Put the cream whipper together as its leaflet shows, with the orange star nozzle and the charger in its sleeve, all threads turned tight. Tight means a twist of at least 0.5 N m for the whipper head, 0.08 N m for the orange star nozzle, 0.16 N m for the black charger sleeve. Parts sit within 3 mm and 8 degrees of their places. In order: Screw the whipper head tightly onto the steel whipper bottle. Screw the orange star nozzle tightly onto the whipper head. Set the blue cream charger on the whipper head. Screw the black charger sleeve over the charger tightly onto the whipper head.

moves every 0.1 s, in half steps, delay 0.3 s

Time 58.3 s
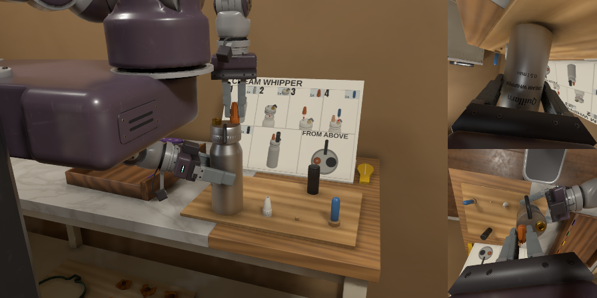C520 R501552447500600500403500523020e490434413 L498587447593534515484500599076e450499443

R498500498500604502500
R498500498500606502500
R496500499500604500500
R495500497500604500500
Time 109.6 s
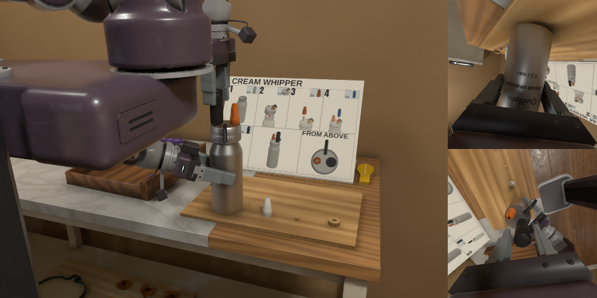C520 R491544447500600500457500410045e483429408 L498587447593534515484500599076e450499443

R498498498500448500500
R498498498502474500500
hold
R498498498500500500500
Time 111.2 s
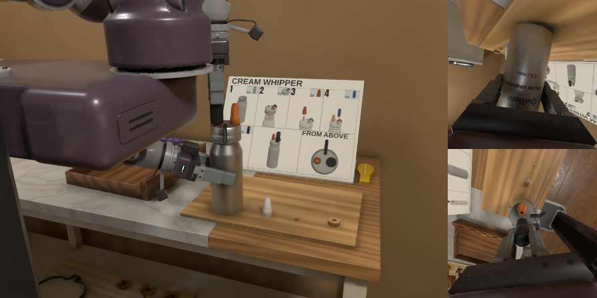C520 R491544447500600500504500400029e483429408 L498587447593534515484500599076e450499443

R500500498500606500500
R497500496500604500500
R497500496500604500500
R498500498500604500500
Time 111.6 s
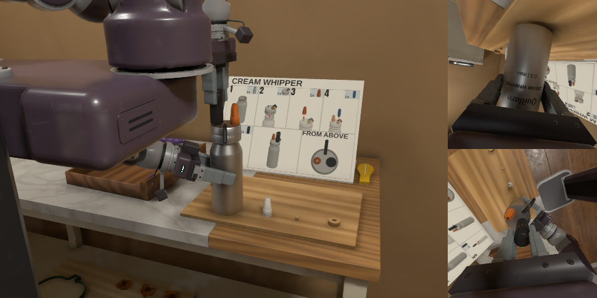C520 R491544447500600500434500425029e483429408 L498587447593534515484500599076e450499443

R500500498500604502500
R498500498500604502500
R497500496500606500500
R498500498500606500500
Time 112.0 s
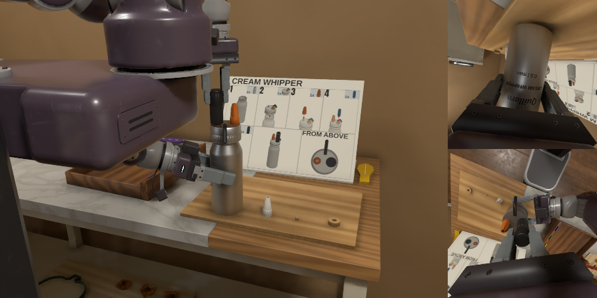C520 R491544447500600500400500502029e483429408 L498587447593534515484500599076e450499443

R498500498500604500500
R498500498500604500500
R497500496500604500500
R497500496500604500500
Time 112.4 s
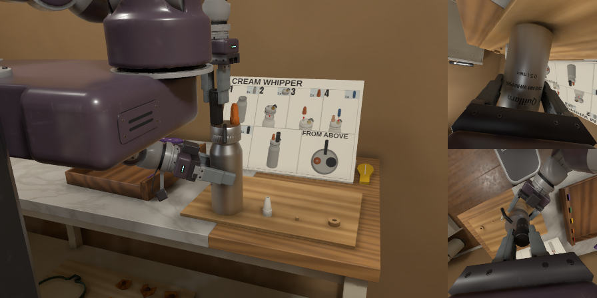C520 R491544447500600500424500565029e483429408 L498587447593534515484500599076e450499443

R498500498500604500500
R498500498500604500500
R498500498500604500500
R498500498500606500500
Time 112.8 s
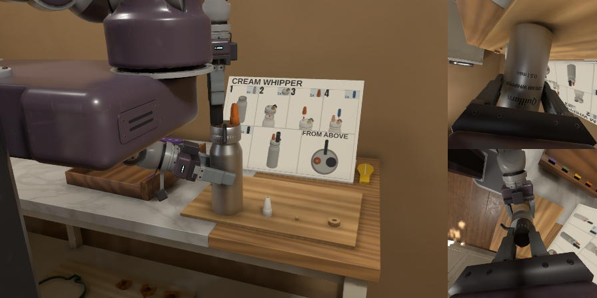C520 R491544447500600500491500600029e483429408 L498587447593534515484500599076e450499443

R498500498500604500500
R498500498500604500500
R498500498500600500500
R498500498500580500500
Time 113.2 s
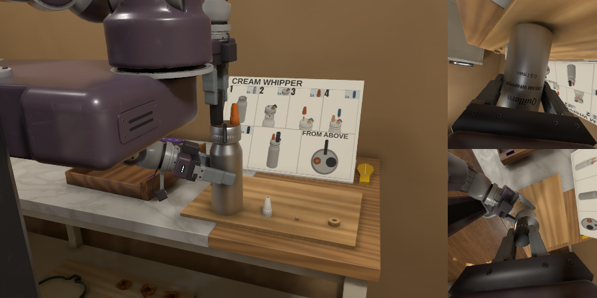C520 R491544447500600500570500571029e483429408 L498587447593534515484500599076e450499443

R498500498500554500500
R498500498500526500500
R498500498500508500500
hold
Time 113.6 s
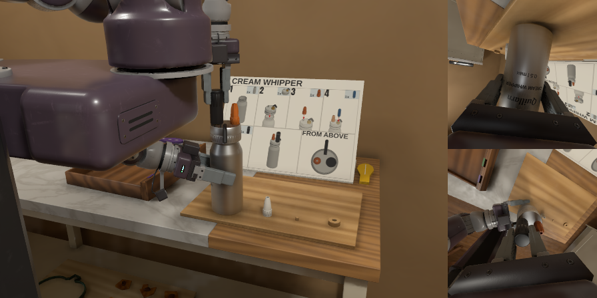C520 R491544447500600500598500519029e483429408 L498587447593534515484500599076e450499443

hold
R498500498500500500515
hold
R498498498
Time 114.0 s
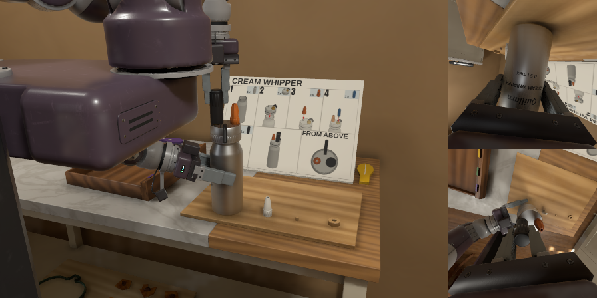C520 R491544447500600500600500507029e483429408 L498587447593534515484500599076e450499443

hold
R498498498500486500500
R498498498500464500500
R498498500500438500500
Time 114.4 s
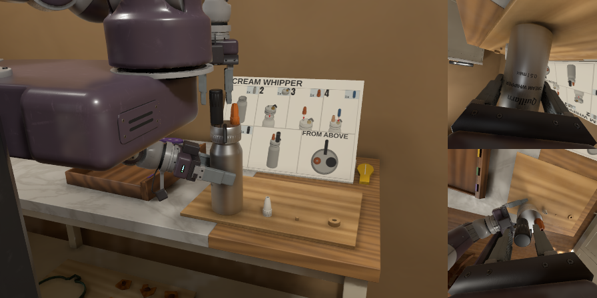C520 R491545447500600500600500507044e483429409 L498587447593534515484500599076e450499443

R498498500502414500500
R498498498502400500500
R500498498500396500500
R500498498500396500500
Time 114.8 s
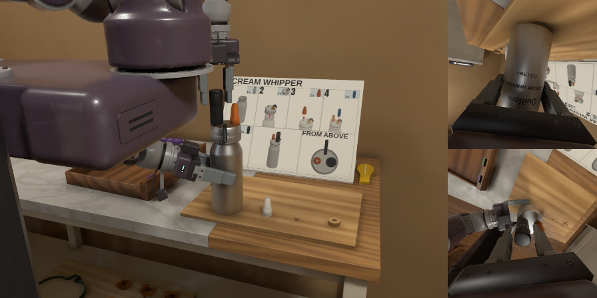C520 R491544447500600499595501532044e483429409 L498587447593534515484500599076e450499443

R498498498500396500500
R498498498500396500500
R498498498500394500500
R498498498500396500500
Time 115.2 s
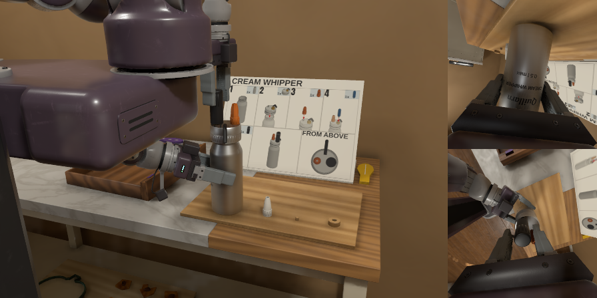C520 R491544447500600500548500588044e483429408 L498587447593534515484500599076e450499443

R498498498500396500500
R498500498502396500500
R498500498502396500500
R498498498500396498500
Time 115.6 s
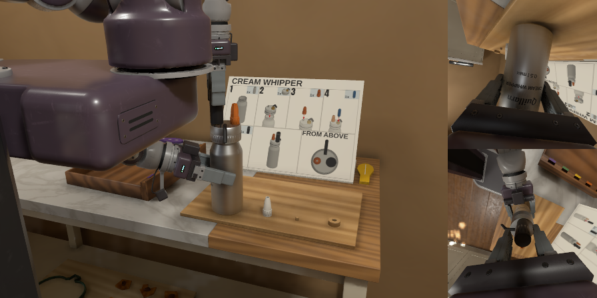C520 R491544447500600499463500593044e483429408 L498587447593534515484500599076e450499443

R498498498500396498500
R498498498500396500500
R498498498500396500500
R498498498500396500500
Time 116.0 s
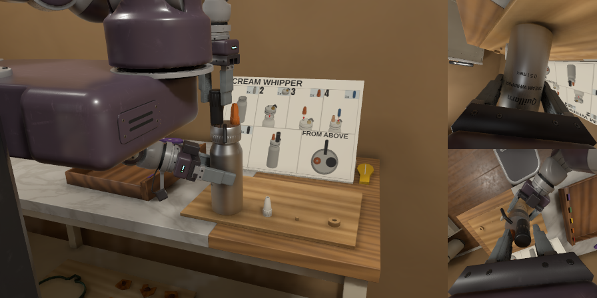C520 R491544447500600500409500541044e483429408 L498587447593534515484500599076e450499443

R498498498500396498500
R500498498500396498500
R498498498500396500500
R498498498500396500500
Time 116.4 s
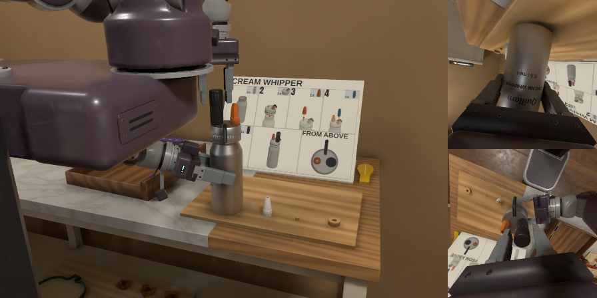C520 R491544447500600500403500475044e483429408 L498587447593534515484500599076e450499443

R498498498500396500500
R498498498500396500500
R498498498502396500500
R498498498502410500500
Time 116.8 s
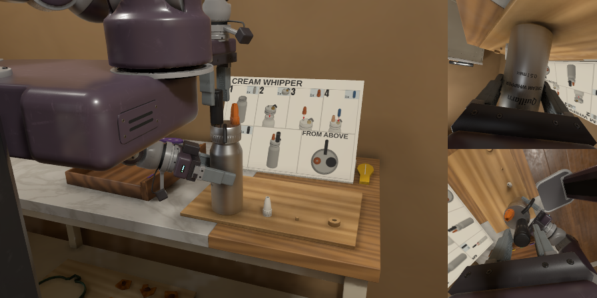C520 R491544447500600500457500410044e483429408 L498587447593534515484500599076e450499443

R500500498500434500500
R500500498500460498500
R498498498
hold
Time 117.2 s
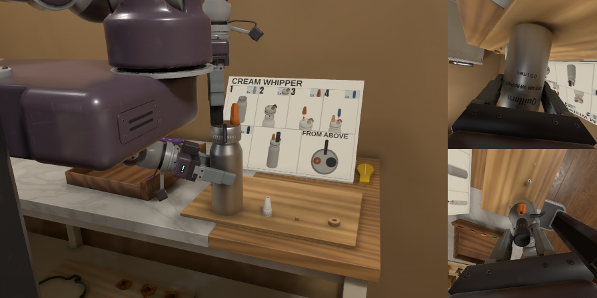C520 R491544447500600500519500402044e483429408 L498587447593534515484500599076e450499443

hold
R498498498500500500460
R498498498500500500460
R498498498500500500460
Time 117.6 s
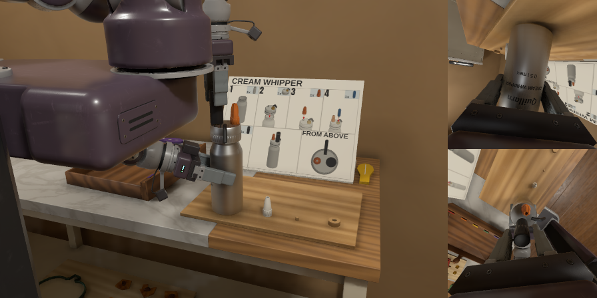C520 R491544447500600500537500407044e483429408 L498587447593534515484500599076e450499443

R498498498500500500490
R498500498500514500490
R498500498500536500490
R500500498500562500500
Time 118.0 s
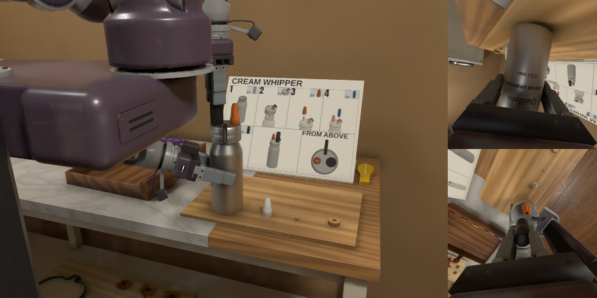C520 R491544447500600500537500407029e483429408 L498587447593534515484500599076e450499443

R500500498500586500500
R498500498500600500500
R498500498500604500500
R498500498500604500500
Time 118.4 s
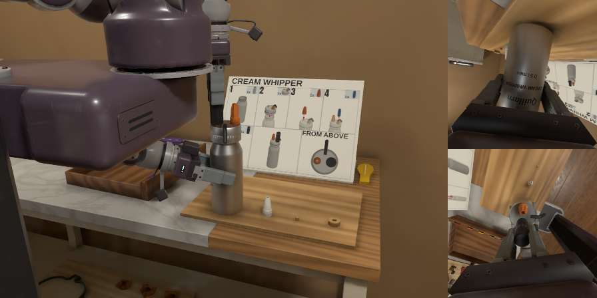C520 R491544447500600500512500401029e483429408 L498587447593534515484500599076e450499443

R499500496500604500500
R499500496500604500500
R499500496500604500500
R498500498500604500500
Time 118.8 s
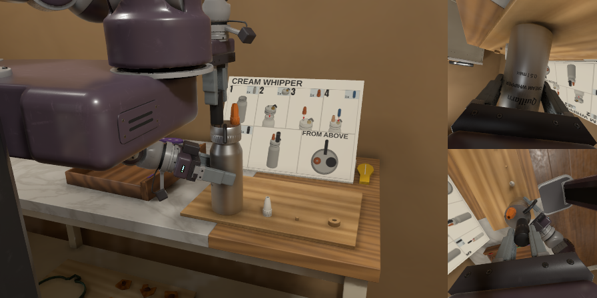C520 R491544447500600500433500425029e483429409 L498587447593534515484500599076e450499443

R498500498500604500500
R498500498500606500500
R497500496500604500500
R497500496500604500500
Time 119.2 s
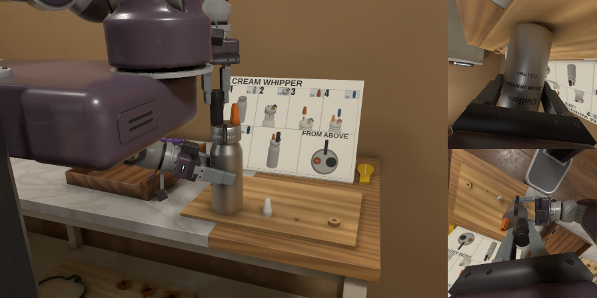C520 R491544447500600500401500483029e483429408 L498587447593534515484500599076e450499443

R497500496500604500500
R498500498500604500500
R498500498500604500500
R498500498500606500500
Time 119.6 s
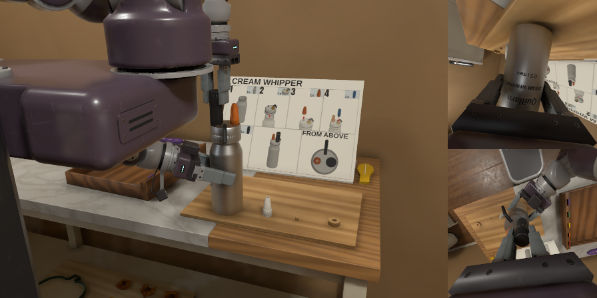C520 R491545447500600500418500557029e483429408 L498587447593534515484500599076e450500443

R497500496500604500500
R497500496500604500500
R497498496500604500500
R498498498500604500500
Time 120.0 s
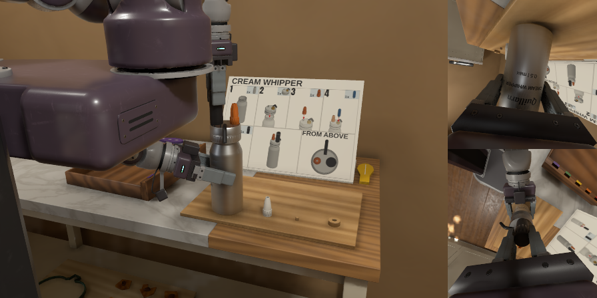C520 R491545447500600500481500598029e483429409 L498587447593534515484500599076e450500443

R498498498500604500500
R498498498500604500500
R498498498500606500500
R498498498500592500500
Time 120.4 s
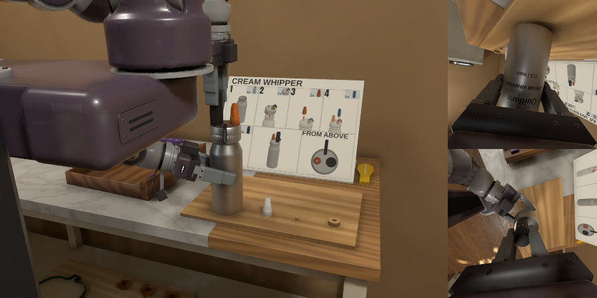C520 R491545447500600500555500583029e483429408 L498587447593534515484500599076e450499443

R498498498500566500500
R498498498500538500500
R498498498500516500500
hold
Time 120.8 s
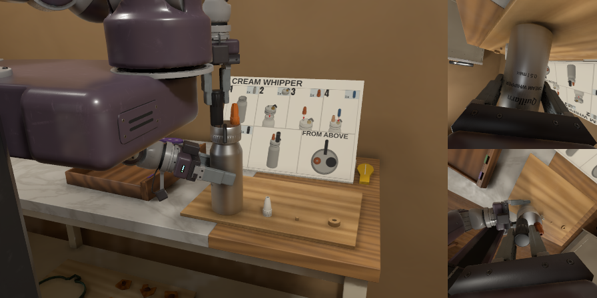C520 R491545447500600500598500519029e483429408 L498587447593534515484500599076e450499443

hold
R498498498500500500516
hold
hold
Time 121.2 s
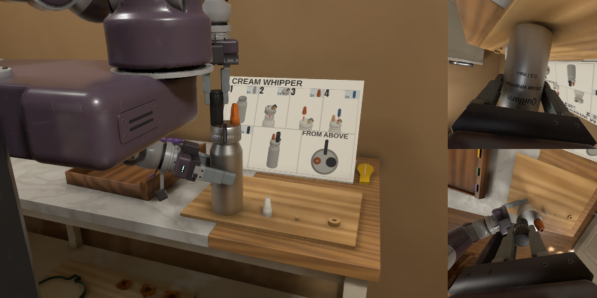C520 R491545447500600500600500507029e483429408 L498587447593534515484500599076e450499443

hold
R498500498500496500500
R498500498500476500500
R498498498500452500500
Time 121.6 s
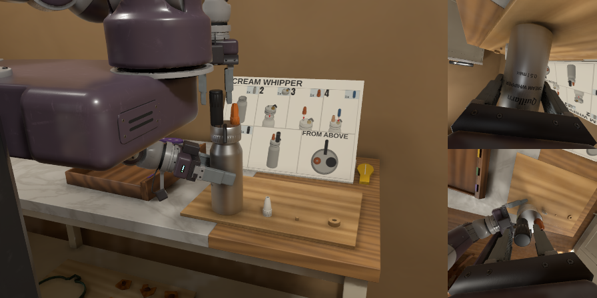C520 R491545447500600500600500507045e483429408 L498587447593534515484500599076e450499443

R498498498500426500500
R498498498500406500500
R498498498500396500500
R498498498500396500500
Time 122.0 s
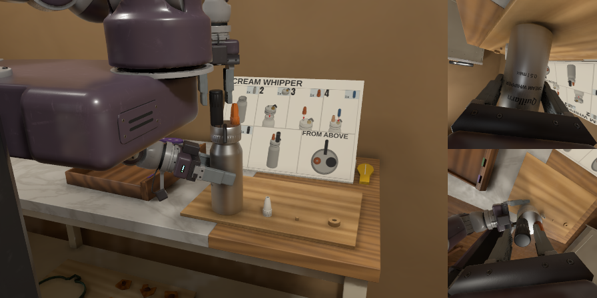C520 R491545447500600500592500539045e483430409 L498587447593534515484500599076e450499443

R498498498500396500500
R498498498500396500500
R498498498500396500500
R498498498500396500500
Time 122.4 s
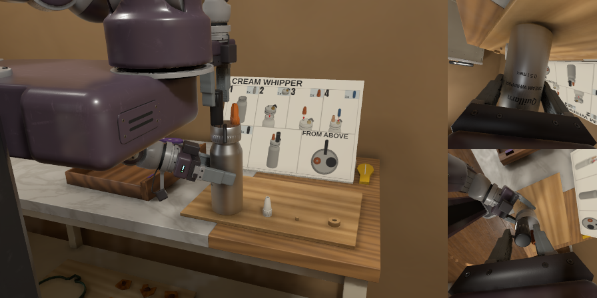C520 R491545447500600500539500592045e483430409 L498587447593534515484500599076e450499443

R498498498500396500500
R498498498500396500500
R500498498500396500500
R500498498500396500500
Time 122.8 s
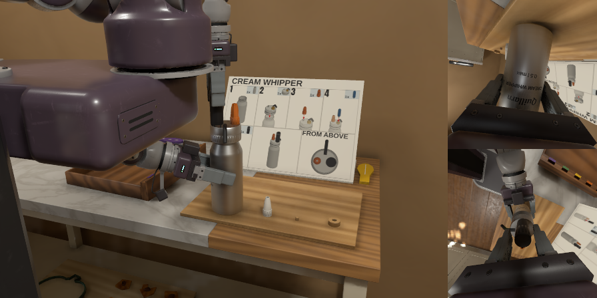C520 R491545447500600500473500596045e483430409 L498587447593534515484500599076e450499443

R498498498500396500500
R498498498500396500500
R498498498500396500500
R498500498500396500500
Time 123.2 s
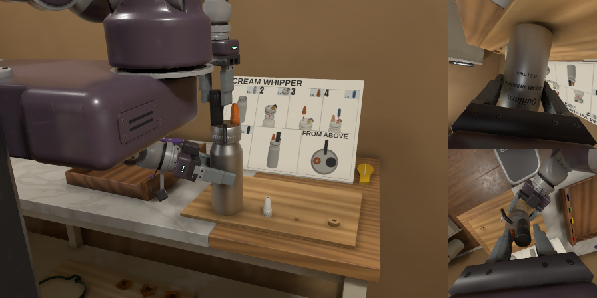C520 R491545447500600500413500550045e483430409 L498587447593534515484500599076e450499443

R498500498500396500500
R498498498502396498500
R498498498502396498500
R498498498500396500500
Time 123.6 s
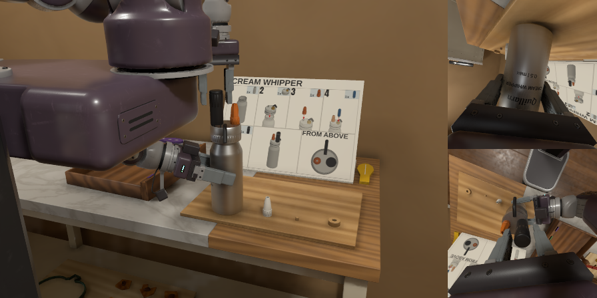C520 R491545447499600499406499466045e483430409 L498587447593534515484500599076e450499443

R498498498500396500500
R498498498500394500500
R498498498500394500500
R498498498500400500500
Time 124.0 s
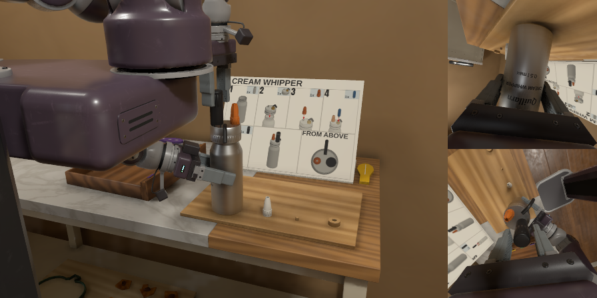C520 R491545447500600500448500414045e483430409 L498587447593534515484500599076e450499443

R500498498502422500500
R498498498502448500500
R498498498500474498500
hold
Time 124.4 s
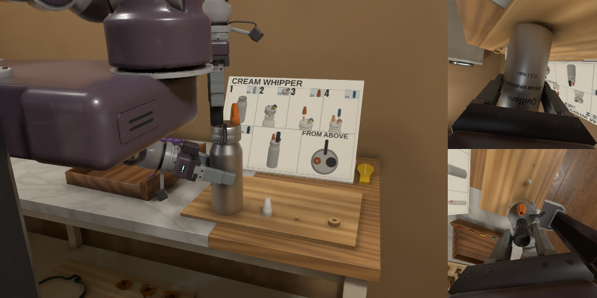C520 R491545447500600500520500402045e483430409 L498587447593534515484500599076e450499443

R498498498500500500500
R498498498500500500460
R498498498500500500460
R498498498500500500460
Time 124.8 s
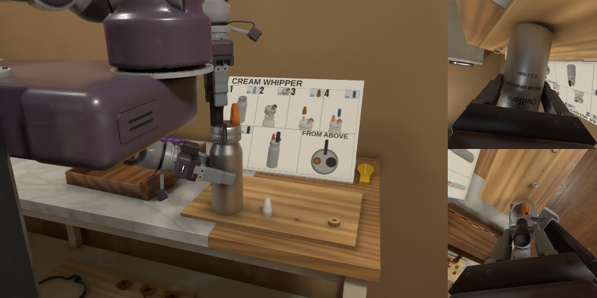C520 R491545447500600500537500407045e483430409 L498587447593534515484500599076e450499443

R498498498500502500490
R498498498500506500490
R498498498500524500490
R498498498500550500500
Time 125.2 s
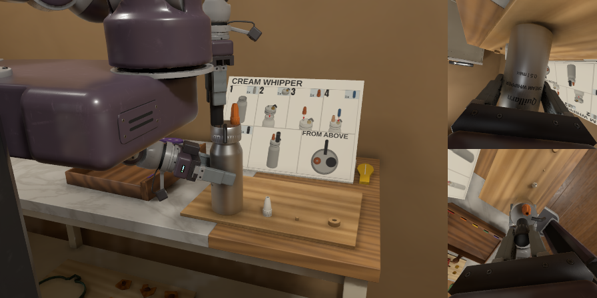C520 R491545447500600500537500407029e483430409 L498587447593534515484500599076e450499443

R498500498500578500500
R498500498500598500500
R500500498500606500500
R500500498500608500500
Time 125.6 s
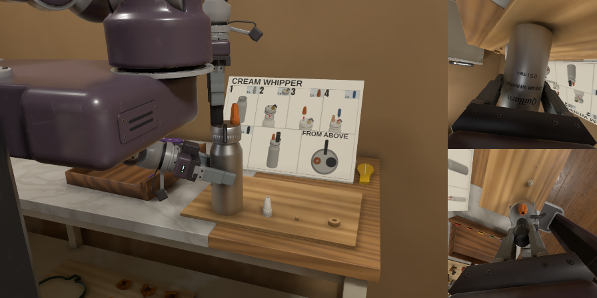C520 R491545447500600499502499400029e483430409 L498587447593534515484500599076e450499443

R497500496500608500500
R497500496500608500500
R498500498500608500500
R500500498500608500500
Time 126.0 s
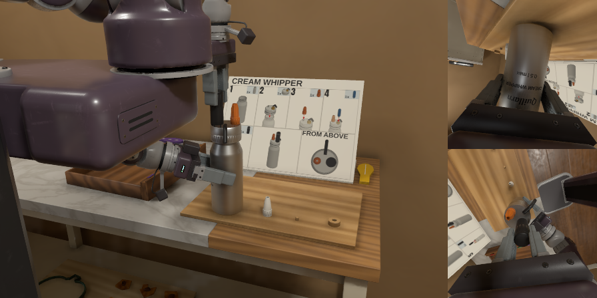C520 R491545447500600500430500428029e483430409 L498587447593534515484500599076e450499443

R498498498500608500500
R497498496500608500500
R497498496500610500500
R497498496500610500500
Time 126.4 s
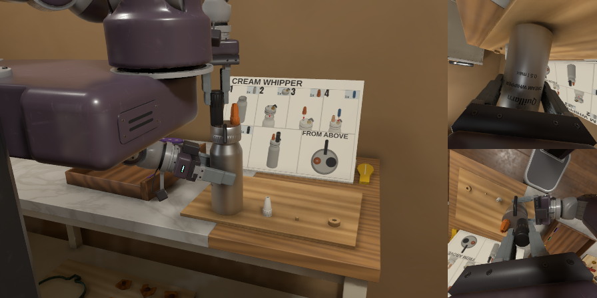C520 R491545447500600500401500490029e483430409 L498587447593534515484500599076e450499443

R498500498498608500500
R498500498498608500500
R497498496500608500500
R497498496500608500500
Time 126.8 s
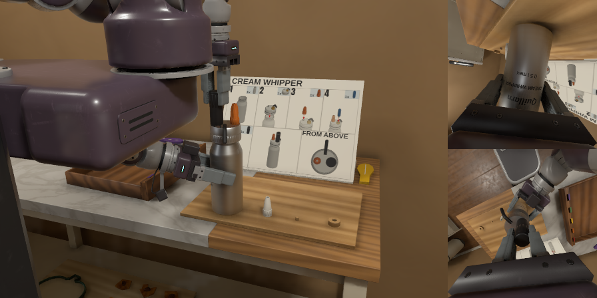C520 R491545447500600500424500565029e483429409 L498587447593534515484500599076e450500443

R497498496500608500500
R498498498498608500500
R498498498498608500500
R497498496500608500500
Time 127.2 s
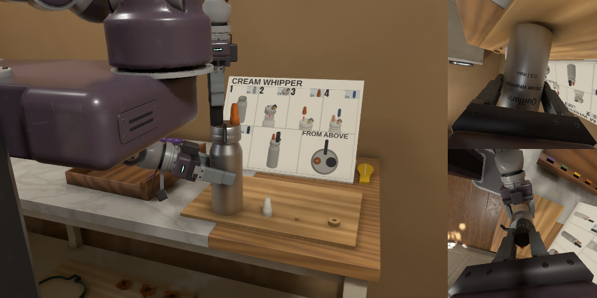C520 R491545447500600500494500600029e483430409 L498587447593534515484500599076e450499443

R497498496500610500500
R498498498500606500500
R498498498500582500500
R498498498500556500500
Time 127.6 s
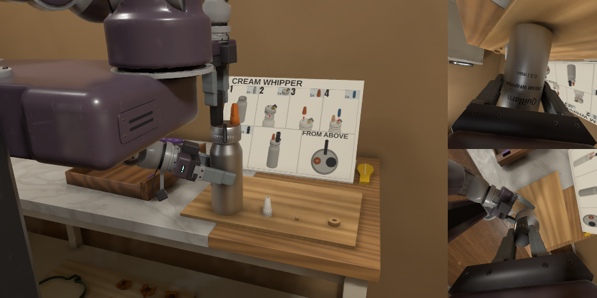C520 R491545447500600500567500574029e483430409 L498587447593534515484500599076e450499443

R498498498500530500500
R498498498500512500500
hold
hold
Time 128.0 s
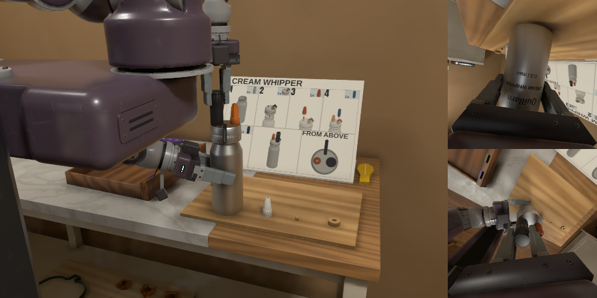C520 R491545447500600500595500530029e483430409 L498587447593534514485500599076e450499444

R498498498500502500515 L498498498500498500518
hold
hold
hold
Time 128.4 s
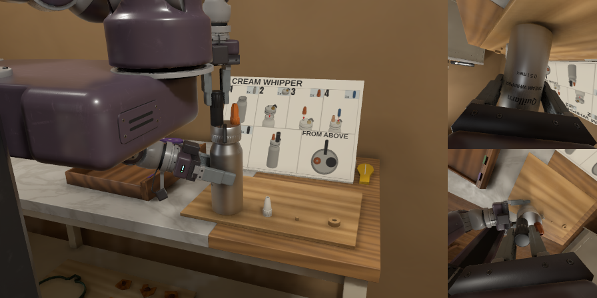C520 R491545447500600500596500529031e483430409 L498587447593534514485500599078e450499444

R498498498 L496498499
R498492498 L490496497
R498480498500498500503 L479496497
R496466499502490500500 L463494493
R496452499502480500506 L446490490
